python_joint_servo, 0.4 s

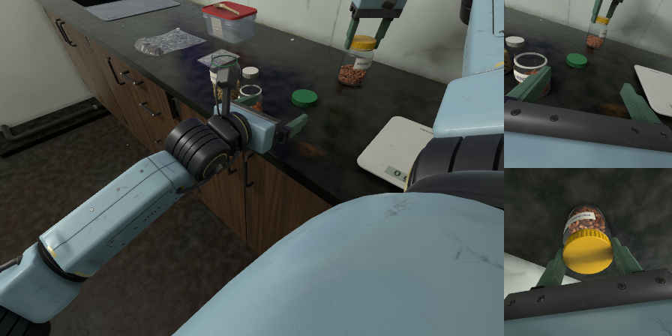R joints -37 110 18 43 -64 81 4, 356 -757 110, 11 -8 -99, 67 74 1, 66. L joints 60 -17 -80 78 -140 23 17, 336 -382 85, 13 -97 -20, -99 -13 1, 110. Torso joints 192. Camera 77 -56 363, 48 -48 -74, -71 -71 0
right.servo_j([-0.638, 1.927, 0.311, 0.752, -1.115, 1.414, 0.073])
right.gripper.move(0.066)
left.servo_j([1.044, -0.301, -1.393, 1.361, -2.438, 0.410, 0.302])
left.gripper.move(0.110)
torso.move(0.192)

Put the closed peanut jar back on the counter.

right.servo_j([-0.639, 1.926, 0.309, 0.756, -1.115, 1.410, 0.075])
right.gripper.move(0.057)
